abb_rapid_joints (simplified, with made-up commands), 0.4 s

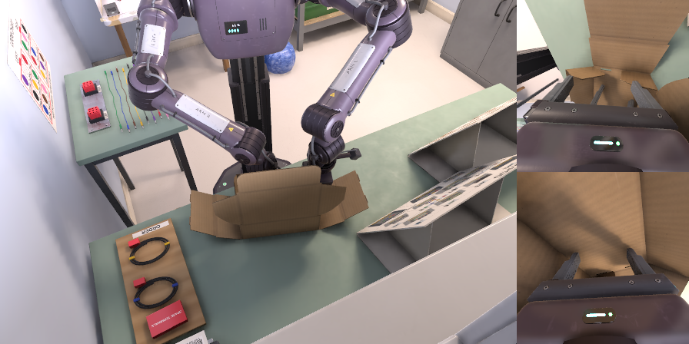R joints 76 13 -107 72 -46 -4 79, 525 48 867, 13 33 -93, -93 36 0, 88. L joints 94 20 -117 74 -72 22 52, 499 128 947, -22 -3 -97, 97 -4 -22, 109. Torso joints 826. Base. Camera 1094 -66 1764, -63 4 -78, 13 99 -6
T_ROB_R: MoveAbsJ [75.8,12.6,-107.2,72.2,-45.8,-3.8,79.5], v10, fine, tool0;
T_ROB_R: g_MoveTo 88.2;
T_ROB_L: MoveAbsJ [93.9,20.1,-117.5,74.5,-71.9,21.7,51.7], v10, fine, tool0;
T_ROB_L: g_MoveTo 108.8;
Set_torso [825.7];
Set_base [0.0,0.0,0.0];

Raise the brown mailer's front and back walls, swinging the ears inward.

T_ROB_R: MoveAbsJ [74.7,11.6,-108.1,70.1,-45.1,-3.5,78.5], v30, fine, tool0;
T_ROB_R: g_MoveTo 88.4;
T_ROB_L: MoveAbsJ [93.4,24.4,-116.5,82.3,-67.1,12.4,55.8], v80, fine, tool0;
T_ROB_L: g_MoveTo 108.1;
Set_torso [824.4];
Set_base [-0.1,0.0,0.0];
